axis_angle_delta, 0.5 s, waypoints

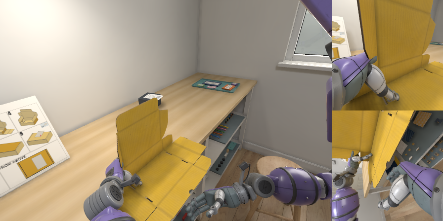R 372 44 4, 14 98 14, 80 -3 -59, 67, tips 15 6 125, 21 88 126, 4 88 125, -12 89 122. L 631 74 30, 7 -65 -76, -92 25 -29, 82, tips 17 1 124, 21 -96 125, 4 -96 125, -12 -96 122. Base. Camera 231 350 516, 56 -69 -45, -79 -62 -4

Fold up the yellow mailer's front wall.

right position: 3.7 1.0 3.2; rotation: -0.60 -0.80 -0.01 22.3; gripper: 6.8; thumb: 0.0 0.0 0.0; index: 0.0 0.0 0.0; middle: 0.0 0.0 0.0; ring: 0.0 -0.1 0.0
left position: 0.0 -0.3 -1.9; rotation: 0.36 -0.93 0.10 1.7; gripper: 8.4; thumb: -2.3 0.3 -0.4; index: 0.0 0.0 0.0; middle: 0.0 0.0 0.0; ring: 0.0 0.0 0.0
base: 0.0 0.0 0.0
